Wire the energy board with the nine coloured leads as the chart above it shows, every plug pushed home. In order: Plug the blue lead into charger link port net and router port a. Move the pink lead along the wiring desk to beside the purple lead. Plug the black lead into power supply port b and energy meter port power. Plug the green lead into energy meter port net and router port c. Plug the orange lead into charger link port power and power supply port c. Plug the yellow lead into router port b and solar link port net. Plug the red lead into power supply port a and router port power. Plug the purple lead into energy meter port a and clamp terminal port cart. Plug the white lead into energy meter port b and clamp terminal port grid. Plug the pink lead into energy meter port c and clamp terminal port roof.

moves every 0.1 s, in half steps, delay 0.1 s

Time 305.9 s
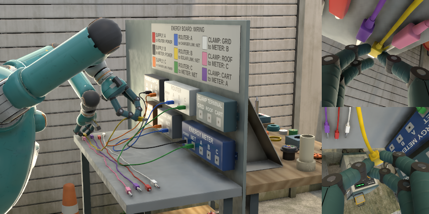C512 R477587604563575481561467572000t500490645i512513646m488493640e461522547 L413633730475574562426527438004t500511644i512486646m488494643e383547738

Lt500493497i500515495m500500501
L499500503t500494498
L497500508
L494500512
L492500515t500493498i500511496m500499501
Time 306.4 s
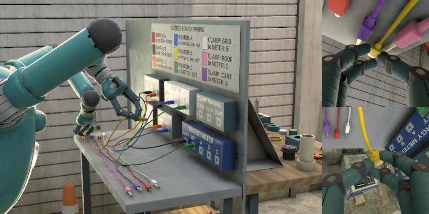C512 R477587604563575481561467572000t500490645i512513646m488493640e461522547 L412633732475574562426527438003t500511644i512486647m488496643e383547739

L493500517t500495498i500508497
Lt500498499i500503499m500499500
L499500503t500500499i500499500
Lt500502500i500498500m500498500
Lt500503500i500497500m500497500
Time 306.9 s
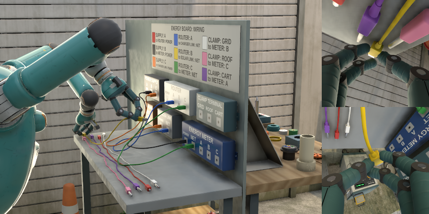C512 R477587604563575481561467572000t500490645i512513646m488493640e461522547 L411633734475574562426527438005t500512644i512484647m488495643e380547740

Lt500504500i500497500m500496500
hold
Lt500503501i500499500m500493502
Lt500503501m500492503
Lm500492503
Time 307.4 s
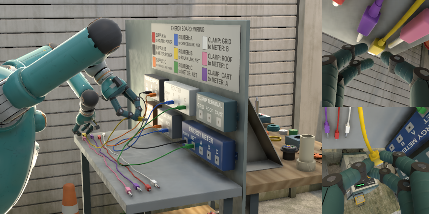C512 R477587604563575481561467572000t500490645i512513646m488493640e461522547 L411633734475574562426527438015t500517645i512481647m488489644e380547740

Li500501499
L503500492t500501500
L507500486m500498500
L506504488
L503508496
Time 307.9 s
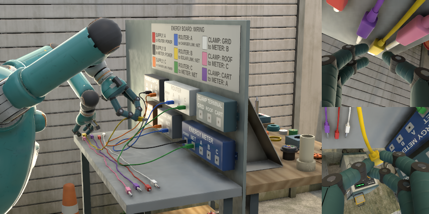C512 R477587604563575481561467572000t500490645i512513646m488493640e461522547 L412633732475574562426527438019t500519645i512482646m488483646e381547739

hold
Lt500502501
hold
Lt500503501
R502500504500498500500 Lt500504502
R505494515500494500500 L505502497
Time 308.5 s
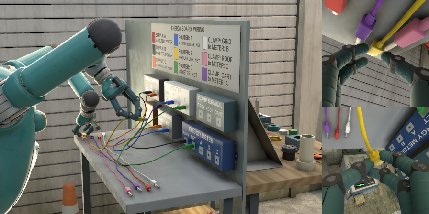C512 R477587604563575481561467572000t500490645i512513646m488493640e461522547 L412633732474574562426526438018t500517644i512482646m488482646e382548739

R509488533502488499500 L508498494t500499501i500503500m500503500
R517480558502478499500 Lt500497500i500504500m500504500
R522474578504470498500 Lt500495500i500504500m500504500
R523472586504464498500 Lt500495500i500504500m500504500
R526472587503464496500 Lt500496500i500504500m500504500
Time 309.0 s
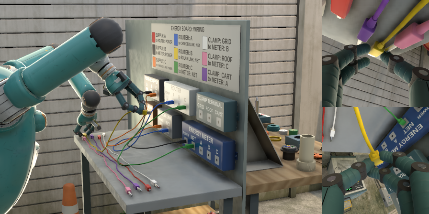C512 R481583616566575492548465580000t500490645i512513646m488493640e461521551 L413633731475574562426527438013t500515645i512485646m488485646e383548739

R528472586505464496500e500500524 Lt500501500i500499500m500504500
R531476583505462497500e502504514 Lm500504501
R537484569505464497500e506510504 Lm500504500
R546494554504464498500 Lm500505500
R549500543504464498500 L498500505t500498500i500501500m500501500
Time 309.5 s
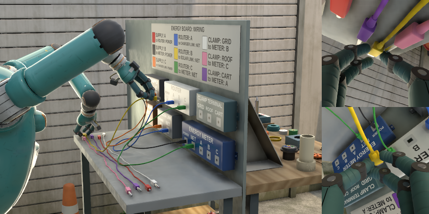C512 R489576640566573518518462591000t500490645i512513646m488493640e462523556 L413633731475574562426527438011t500515646i512485647m488491647e383548739

R548504535505466497500 L493502514t500484493i500512496m500510495
R537502527504474498500 L492500520t500496500i500503500m500503500
R526502517501482497500 L493500517t500501500i500501500m500500501
R511502510 L495500509i500501500m500496502
R504502503502498499500 Lt500502500i500500499m500496500
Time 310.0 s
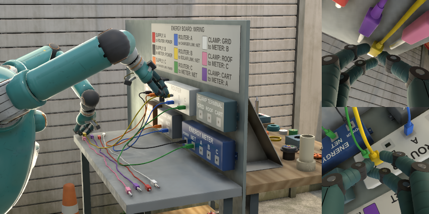C512 R500577649559571537492459591000t500490645i512513646m488493640e466529553 L411633735475574562426527438005t500512645i512484647m488496646e379547740

Lt500503500i500498499m500496500
L500500500t500504500i500496499m500495500
Lt500505500i500495500m500494500
Lt500503500i500498500m500490500
Lt500502500i500501500
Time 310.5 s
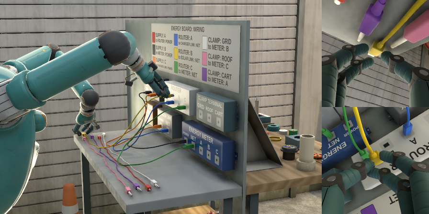C512 R501577649559571538491459591000t500490645i512513646m488493640e466529553 L411633735475574562426527438015t500517645i512481646m488490646e379547740

Li500501500
Lt500502500
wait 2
Rt500529483 Lt500501501
Lt500501501
hold
L503502492
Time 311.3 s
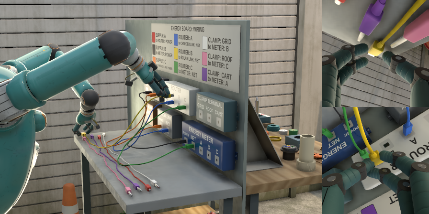C512 R501577649559571538491459591000t500490645i512513646m488493640e466529553 L411633735475574562426527438020t500519645i512482646m488482646e379547740

L507502486e517496494
L506504488e516496492
L502508495
Lt500503501
hold
